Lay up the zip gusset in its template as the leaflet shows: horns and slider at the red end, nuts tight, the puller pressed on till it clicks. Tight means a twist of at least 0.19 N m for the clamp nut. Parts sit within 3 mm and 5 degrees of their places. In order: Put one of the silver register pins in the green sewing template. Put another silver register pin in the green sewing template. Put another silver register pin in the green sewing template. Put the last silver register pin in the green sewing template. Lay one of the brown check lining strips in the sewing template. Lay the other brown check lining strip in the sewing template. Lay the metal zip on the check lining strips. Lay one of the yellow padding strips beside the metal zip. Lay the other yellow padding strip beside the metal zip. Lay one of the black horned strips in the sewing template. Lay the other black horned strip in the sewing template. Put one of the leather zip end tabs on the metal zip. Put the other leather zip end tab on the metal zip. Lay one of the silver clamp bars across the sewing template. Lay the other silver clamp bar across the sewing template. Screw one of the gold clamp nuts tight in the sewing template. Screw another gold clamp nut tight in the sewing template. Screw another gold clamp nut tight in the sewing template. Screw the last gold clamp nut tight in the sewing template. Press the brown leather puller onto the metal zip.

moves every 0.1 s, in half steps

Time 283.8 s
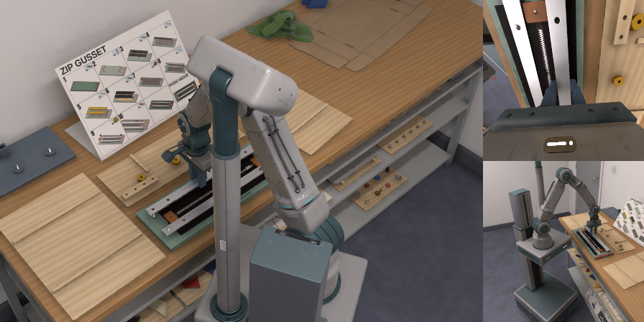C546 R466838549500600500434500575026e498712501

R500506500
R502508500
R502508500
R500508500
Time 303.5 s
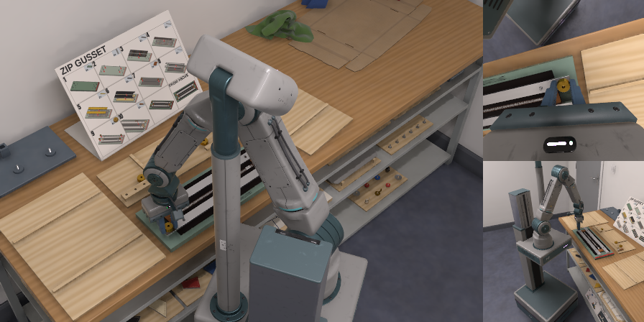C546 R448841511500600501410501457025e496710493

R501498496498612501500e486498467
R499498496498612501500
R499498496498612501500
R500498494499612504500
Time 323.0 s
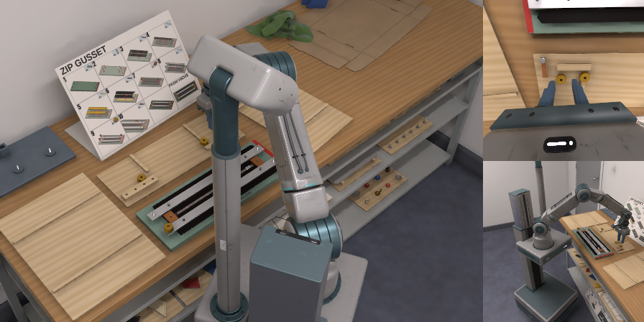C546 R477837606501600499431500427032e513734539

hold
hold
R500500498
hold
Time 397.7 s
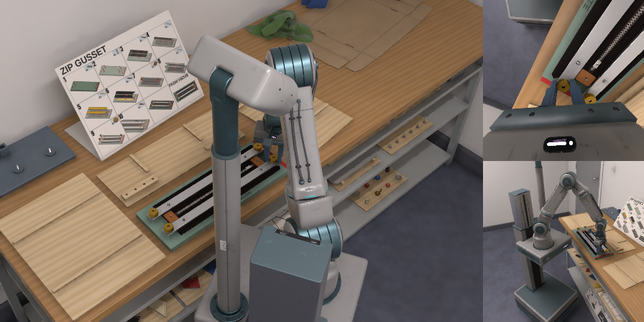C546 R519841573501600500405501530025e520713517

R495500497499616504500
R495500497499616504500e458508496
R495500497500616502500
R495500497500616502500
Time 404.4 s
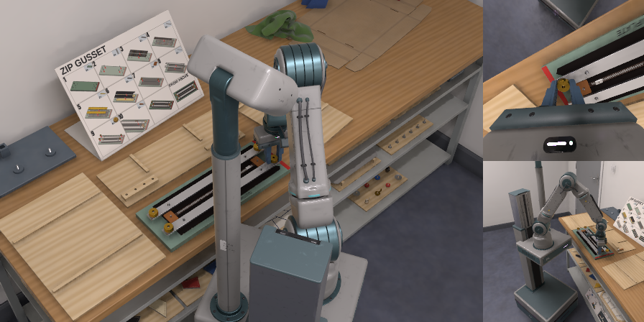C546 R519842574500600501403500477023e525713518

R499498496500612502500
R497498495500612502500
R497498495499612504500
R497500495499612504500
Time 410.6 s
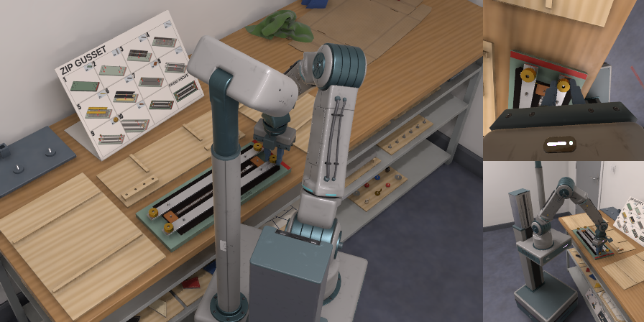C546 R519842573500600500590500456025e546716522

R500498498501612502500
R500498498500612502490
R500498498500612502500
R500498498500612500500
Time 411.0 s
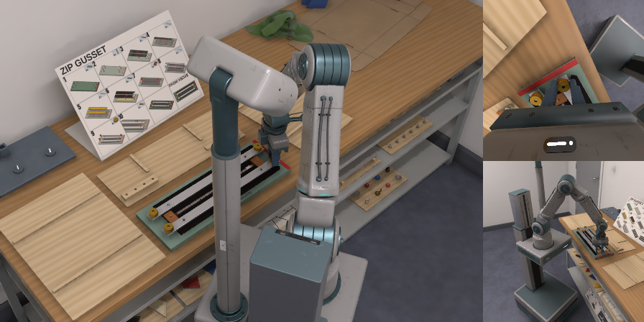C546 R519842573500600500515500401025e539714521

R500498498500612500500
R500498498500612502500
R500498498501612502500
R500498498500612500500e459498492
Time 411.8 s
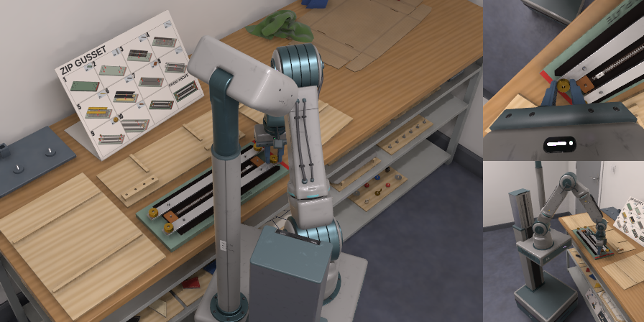C546 R519842573500600500400500498025e524713518

R499498496500612502500
R497500495500612502500
R497500495500612502500
R497500495499610504500
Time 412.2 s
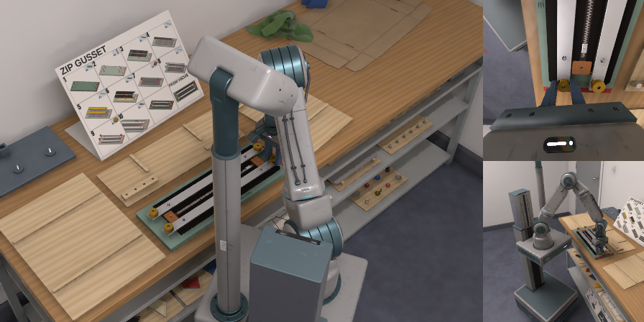C546 R519842573501600500426500567025e516714517

R497500497499610504500e460506496
R497500497500612502500
R495500497500612502500
R495500497500612502500
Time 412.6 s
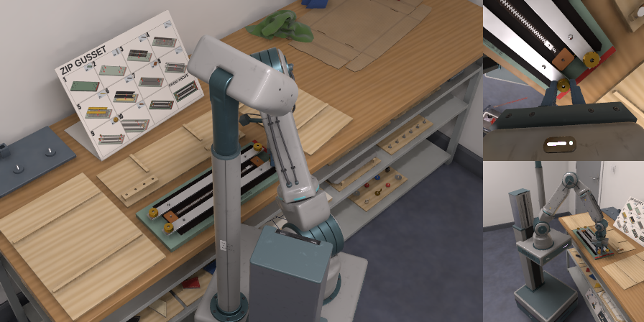C546 R519842573500600500512500599025e507716516

R495500497500612502500
R495500497500612502500
R495500497500612502500
R495500497500604502500
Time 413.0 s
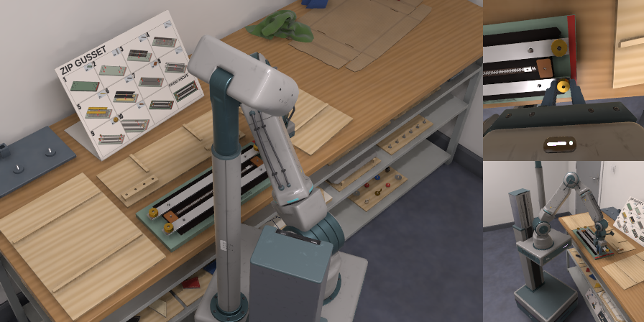C546 R519842573500600500583500556025e499719515

R495500497500564502500
hold
hold
hold
R500500500500500500500
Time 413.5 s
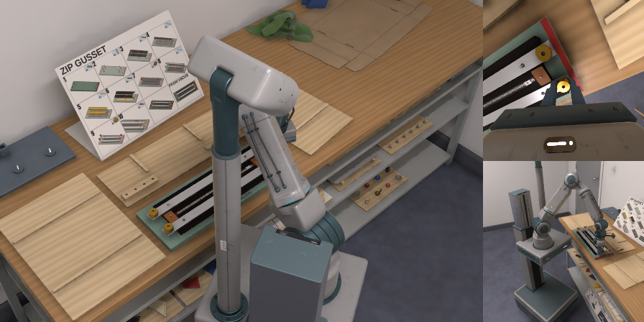C546 R519842573500600501595499530025e495721515

hold
hold
hold
R500500500500500500500
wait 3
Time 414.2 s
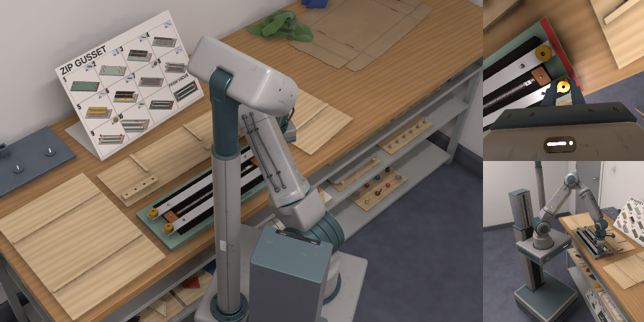C546 R519842573500600501595499530025e495721515

R500500500500500500515
R500500500500500500509
hold
hold
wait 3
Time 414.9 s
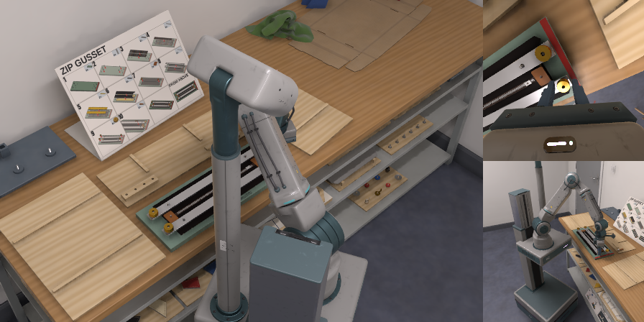C546 R519842574500600501595499530034e495721515

R500500498498498501500
hold
hold
hold
hold
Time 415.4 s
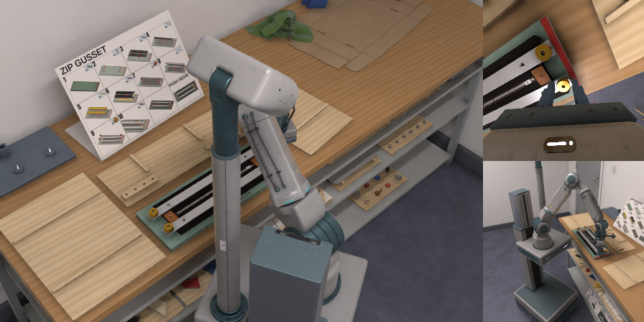C546 R520842573500600500595500531034e496721515

R502500500500452500500
R502500500502404499500
R502498500502390499500
R500498500500388500500
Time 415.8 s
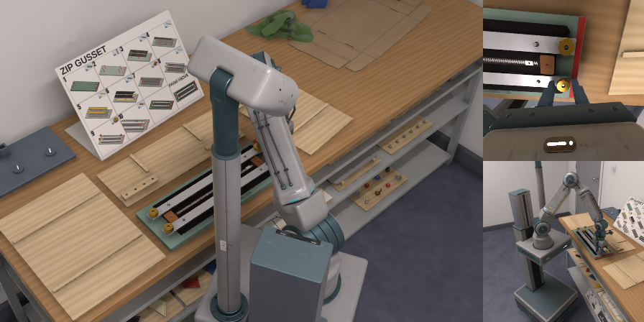C546 R520842573500600500556500583034e502718516

R500500500500388500500
R501500502500388500500
R500498500500388498500
R500498500500388498500
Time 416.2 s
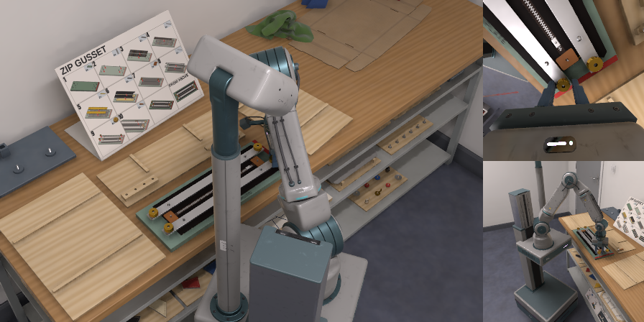C546 R520842574500600500474500596034e511715517

R500500498500388500500
R500500500500388500500
R500498500500390500500
R500500500500390498500
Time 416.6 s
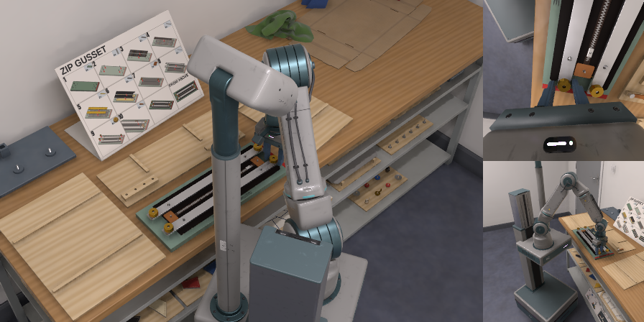C546 R519842573500600500415500553034e520714518

R502500500500388498500
R502500500499388498500
R500500500498388500500
R500500500500388500500
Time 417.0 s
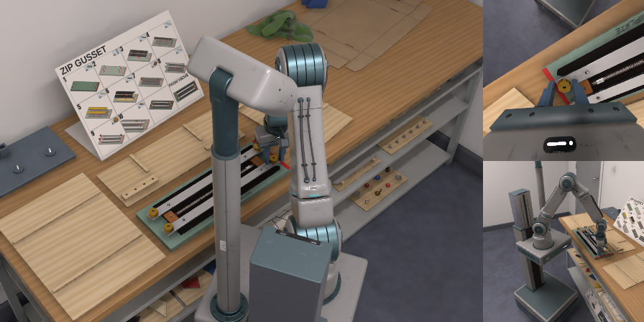C546 R519842573500600500404500471034e527713519

R502500500500388498500
R500500500500388498500
R500500500500388500500
R502500500498390500500e528502503
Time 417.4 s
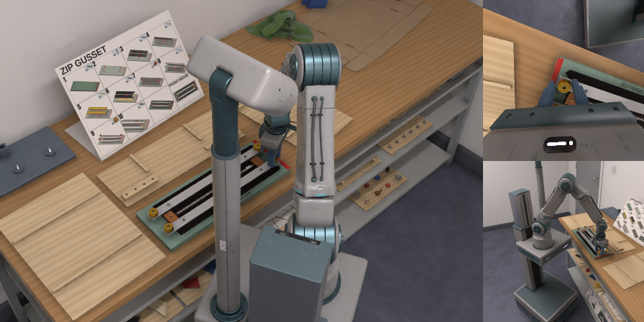C546 R520842573500600500469500405034e535713520

R502500499499390498500
R498500500500388498500
R500500500500388500500
R502500500500388500500
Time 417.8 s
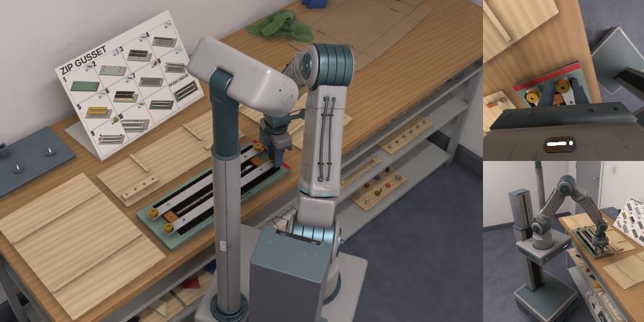C546 R520842573500600500551500414034e541715521

R500500500500388498500
R500500500500388498500
R500500500498388500500
R502500500498396500500
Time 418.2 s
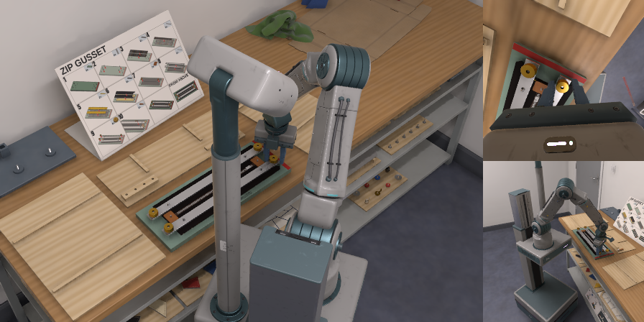C546 R520842573500600500596500472034e550717523

R500500500500436500500
R500500500
R500500500500498500500
hold
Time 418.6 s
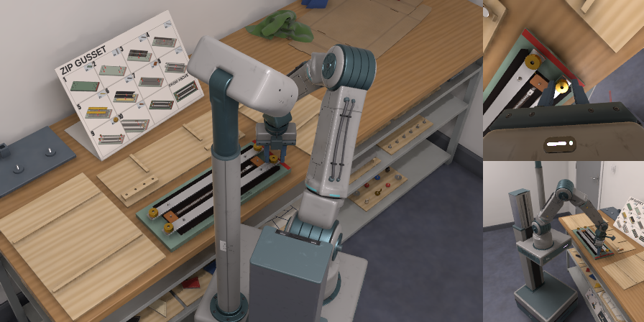C546 R520842573500600500600500500034e553718523

R500500500500508500484
R498500500500548500500
R502500499500590500500
R504500499502610500500
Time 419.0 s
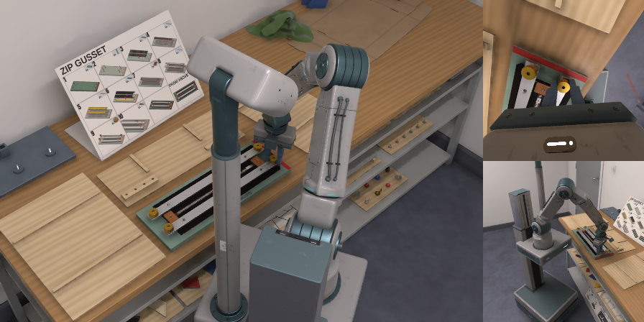C546 R519842573500600500590500457023e549717523

R504500499502614500500
R502500499500614502493
R502500499500614502504
R502500500500612500500
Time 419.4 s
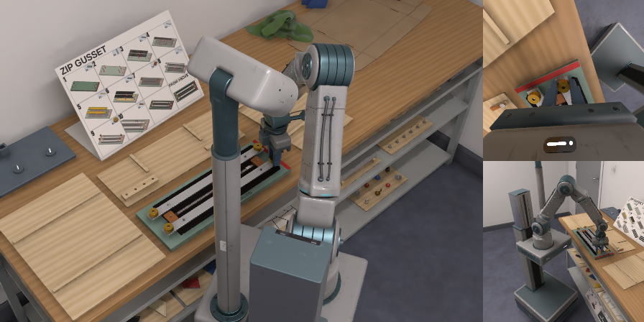C546 R519842573500600500536500407023e542715521

R502500500500612500500e456492493
R502500500501614502500
R502500500502614500500
R502500500500612500500
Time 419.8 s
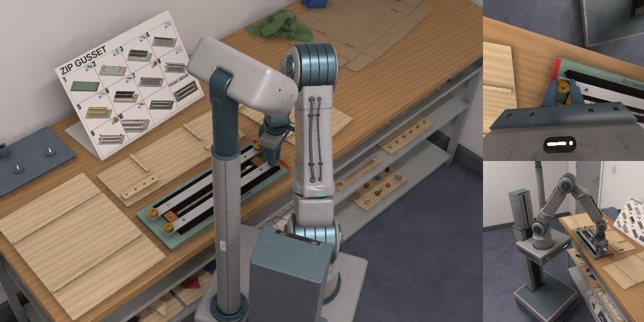C546 R519842573500600500444500417023e533714520

R501500502500612500500
R501500502501612502500
R501500502501612502500
R501500502500612500500
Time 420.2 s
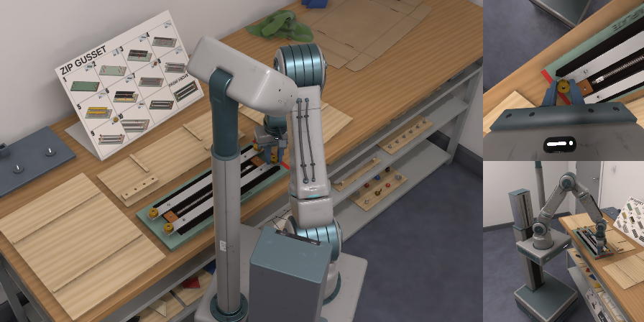C546 R519842573500600500401500487023e526713519

R501502502500612500500
R503502503500612502500
R503502503501612502500
R503502503502612500500e458506496
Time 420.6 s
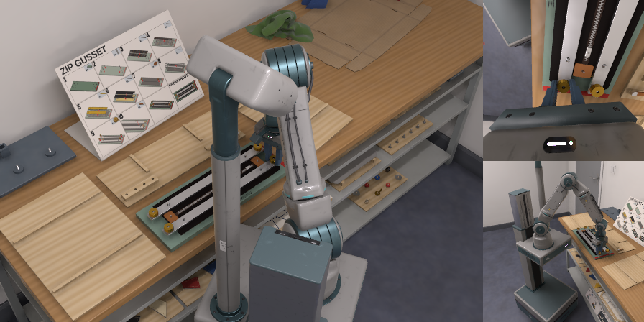C546 R519842573500600500418500558023e519714518

R504502501500614500500
R504502501500614500500
R504502501500612500500
R504502499500612500500
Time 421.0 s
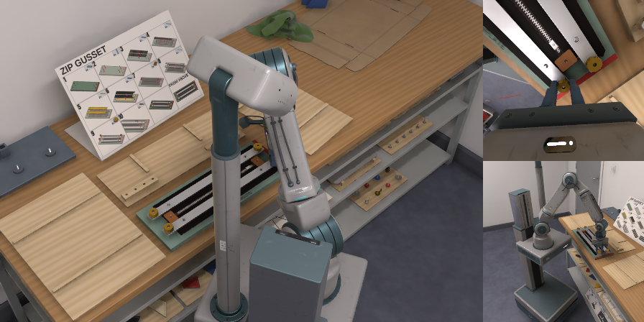C546 R519842573500600500500500600023e510716517

R504502499500612500500
R504504499500614500500
R502504499500610500500
R498500500500456500500
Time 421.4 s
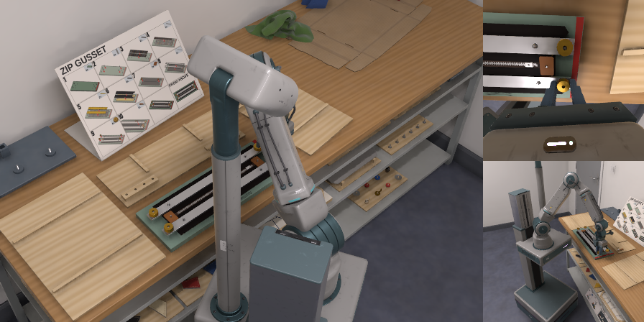C546 R520842573500600500567500574026e502718516

R498498501500410500490
R500498500500454500490
hold
hold
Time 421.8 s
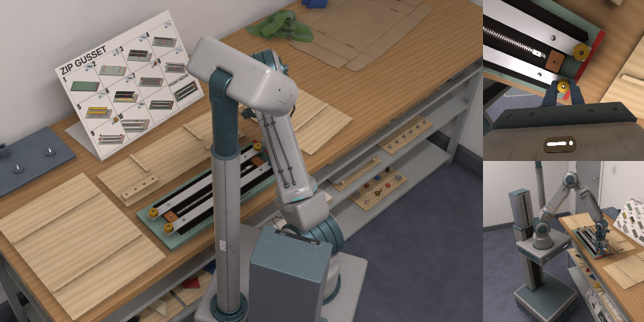C546 R519842573500600500534500594023e506717516

R500498500500498500509
hold
hold
hold
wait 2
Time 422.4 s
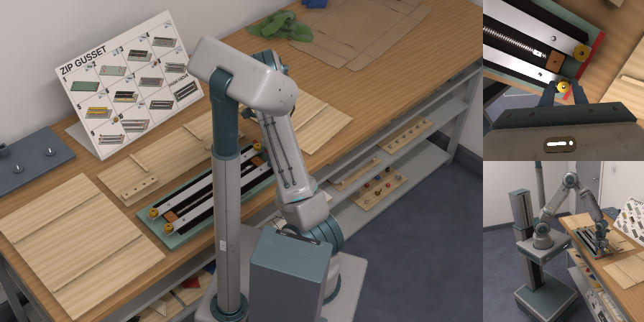C546 R519842573500600500533500594032e506717516

R500484500
R500468500500498500487
R497470503500484500500
R491482510500464500500
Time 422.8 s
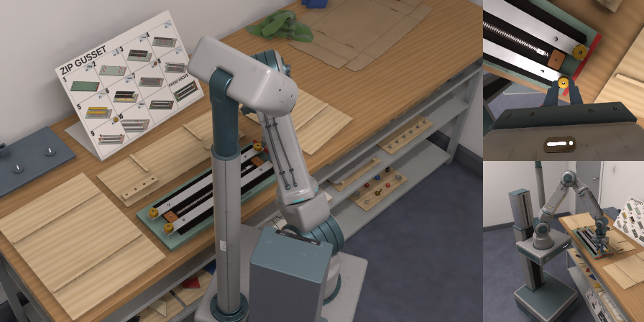C546 R519837574500600500528500596019e507714513

R484492521500436500500
R478496530500414500500
R469498540500402500500
R464500547500396500500
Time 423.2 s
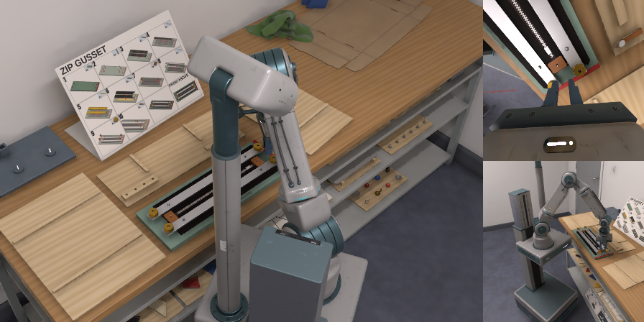C546 R514836580500600500469500595019e510715517

R460500552500394498500
R458498553502396499500
R456498553502396500500
R458498551500396500500
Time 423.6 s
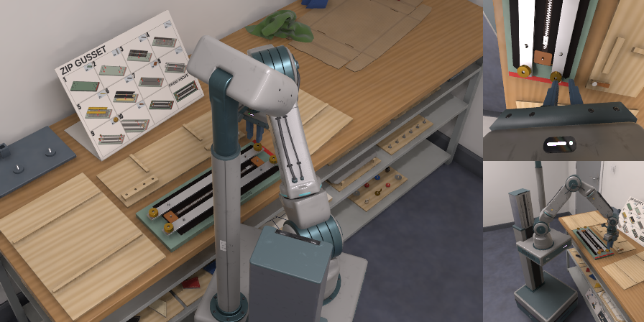C546 R504836591500600500410500544019e513720524

R461500550500396498500
R461500548500396498500e506528534
R467498541500398500500e509526531
R475500533500406500500
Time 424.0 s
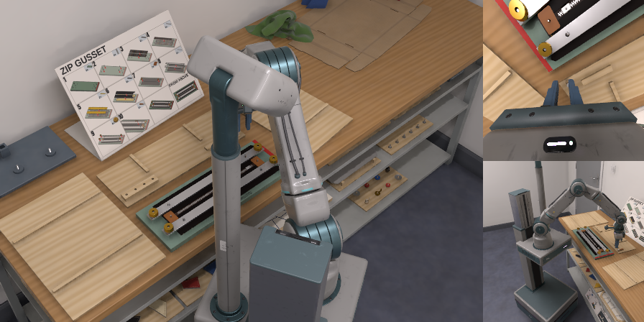C546 R496836601500600500406500467019e515725532

R484500521500430500500
R491500512502456500500
R495500505502480500500
R498500501500494500500
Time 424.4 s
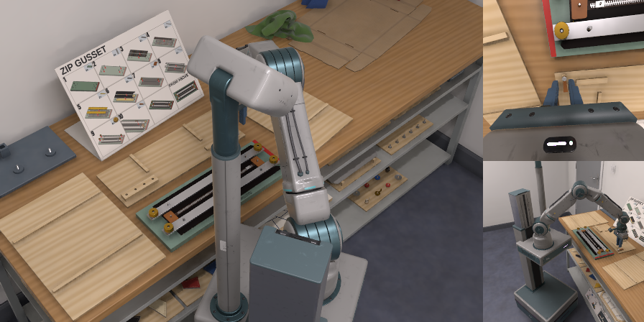C546 R494836605499600500424500435019e517728534

R500500500
hold
hold
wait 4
R496508501
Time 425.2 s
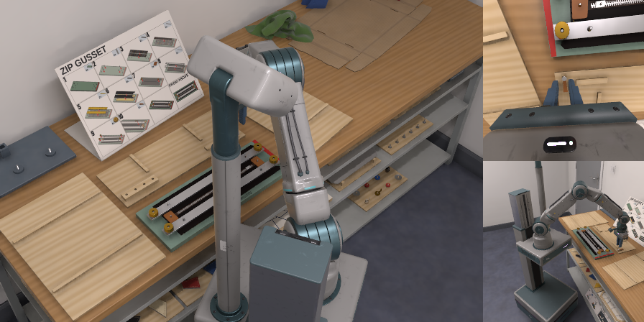C546 R493836605500600500424500434019e517728534

R493518502500502500500
R495532503
R498540501
R500536500
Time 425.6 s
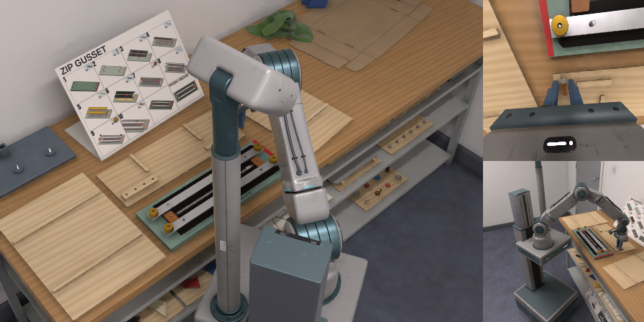C546 R492841605500600500424500435019e515731537

R500524500
R500512500
hold
hold
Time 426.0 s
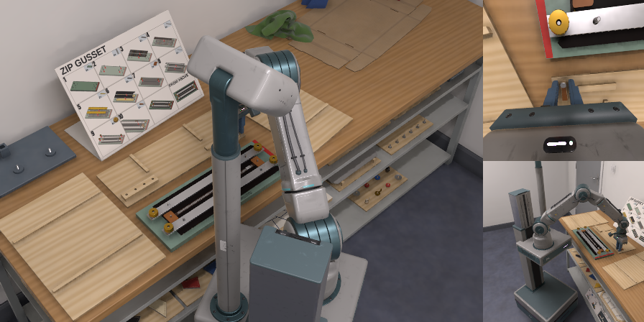C546 R492846605500600500424500435019e515733538

R500498500500500500489
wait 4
R500500500500500500496
hold
hold
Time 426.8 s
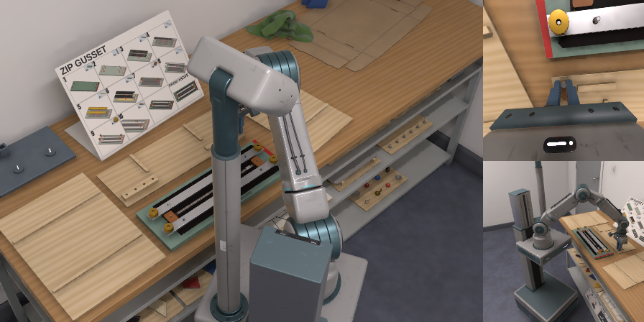C546 R492846605500600500424500435011e515733538

R502484500
R502466499500498500500
R502450490500488500500
R503448478500474500500
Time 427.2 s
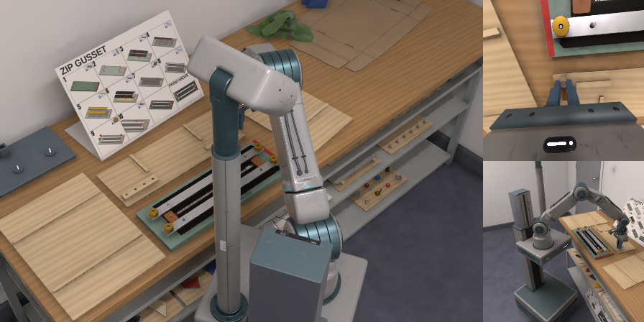C546 R493841605500600500425500434011e516729536

R508464461500448498500
R514486444500424498500
R517498426500410498500
R519500416498404500500
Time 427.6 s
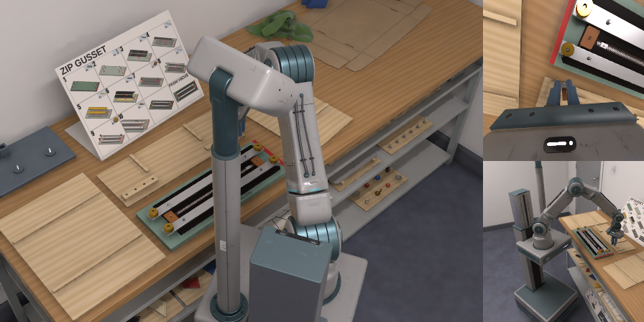C546 R495835595500600501462501408011e523721528

R518500412498402500500
R520502414500402498500
R517502424500408498500
R514502437499420498500
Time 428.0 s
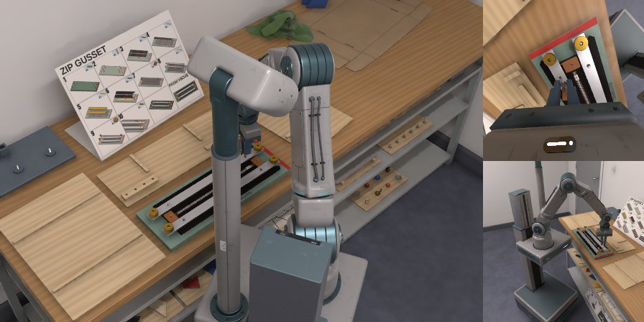C546 R499835576500600501534501406011e531713519

R508514459498444500500
R503526478498470500500
R502530492498488500500
R500526498500496500500
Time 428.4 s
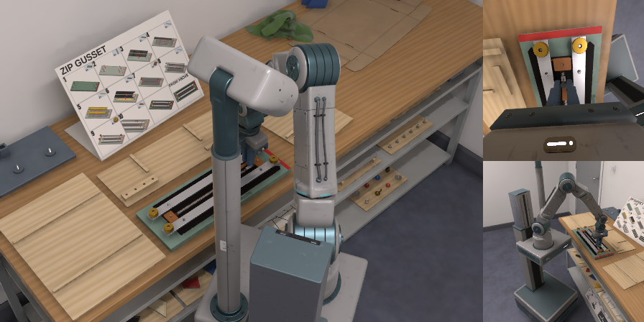C546 R501839568500600500565500424011e533713520

R500514498
R500504500
R500500500
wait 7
R501502502
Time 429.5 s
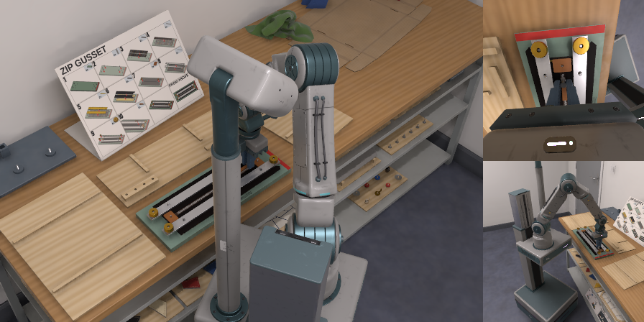C546 R501841568500600500566500424011e533714521

R501506502
R500508500
R500508500
R500510500
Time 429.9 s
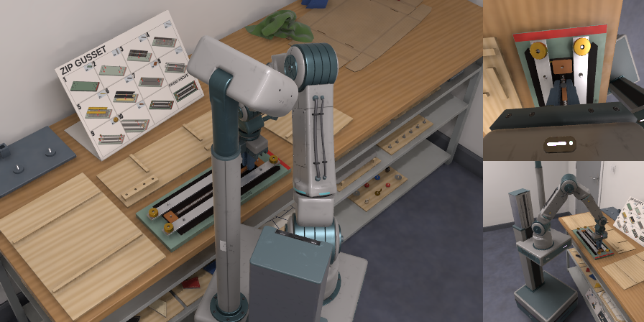C546 R501843569500600500566500424011e533715522

R500508500
hold
hold
R500500500
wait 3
R500500500500500500514
